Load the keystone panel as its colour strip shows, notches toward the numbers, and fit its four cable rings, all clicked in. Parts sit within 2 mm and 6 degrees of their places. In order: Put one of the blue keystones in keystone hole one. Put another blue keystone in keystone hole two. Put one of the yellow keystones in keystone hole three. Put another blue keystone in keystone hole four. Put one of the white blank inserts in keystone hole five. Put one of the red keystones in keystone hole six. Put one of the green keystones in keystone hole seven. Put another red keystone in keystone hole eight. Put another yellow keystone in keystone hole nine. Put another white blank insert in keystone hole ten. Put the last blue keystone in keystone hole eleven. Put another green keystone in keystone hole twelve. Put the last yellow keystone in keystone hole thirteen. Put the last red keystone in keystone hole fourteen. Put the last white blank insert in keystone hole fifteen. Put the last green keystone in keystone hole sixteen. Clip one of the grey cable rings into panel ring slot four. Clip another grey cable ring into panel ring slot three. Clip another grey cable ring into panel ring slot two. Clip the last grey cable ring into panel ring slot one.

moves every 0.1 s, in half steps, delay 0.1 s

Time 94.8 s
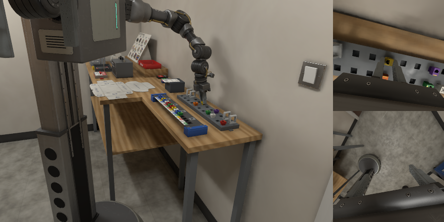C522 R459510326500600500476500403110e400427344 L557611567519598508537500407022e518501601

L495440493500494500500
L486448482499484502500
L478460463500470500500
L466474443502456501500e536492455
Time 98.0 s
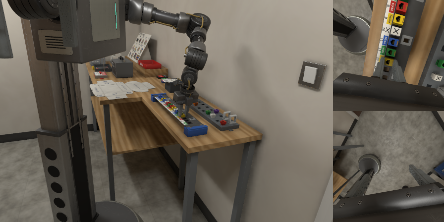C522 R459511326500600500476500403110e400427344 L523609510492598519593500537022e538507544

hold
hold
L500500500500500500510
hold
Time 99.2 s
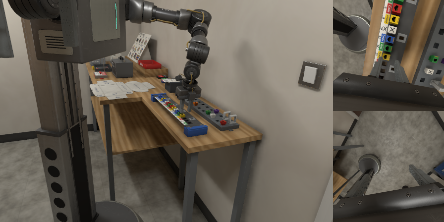C522 R459510326500600500476500403110e400427344 L528603508493598517593500537032e539502546

L597500479488500496500e503482499
L608502475487500494500
L611502474487500494500
L609502474487500494500
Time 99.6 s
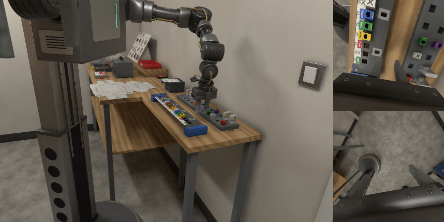C522 R459510326500600500476500403110e400427344 L550603503496600509593500537032e539499545

L604510475487500494500
L591518478487502494500
L566520484491502496500
L541516489495500497500
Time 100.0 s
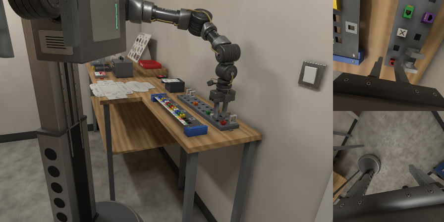C522 R459510326500600500476500403110e400427344 L569606499499600501593501537032e539503540

L518508495
hold
hold
hold
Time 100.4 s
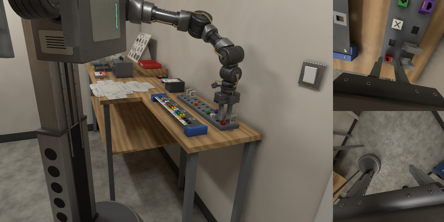C522 R459510326500600500476500403110e400427344 L571607498500600500593500537032e539504538

hold
L500514500
L500526500
L498528499
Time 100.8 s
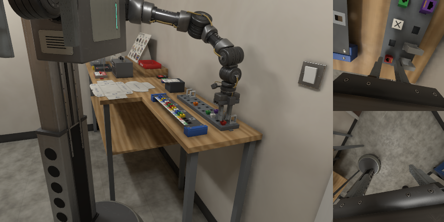C522 R459510326500600500476500403110e400427344 L571610498500600500593500537032e538506538

L500518500
L499510502
hold
L500500500
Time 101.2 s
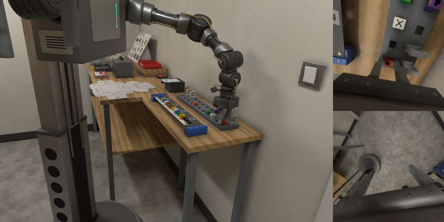C522 R459510326500600500476500403110e400427344 L571612498500600500593500537032e538508537

L500500500500500500480
hold
hold
hold
hold
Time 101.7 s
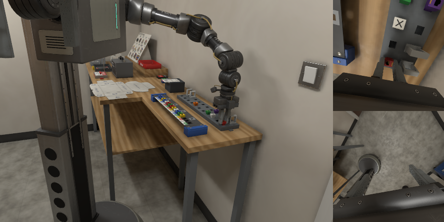C522 R459510326500600500476500403110e400427344 L571612498500600500593500537022e538508537

hold
L500474500e504474504
L498450499
L490446502
L473462505
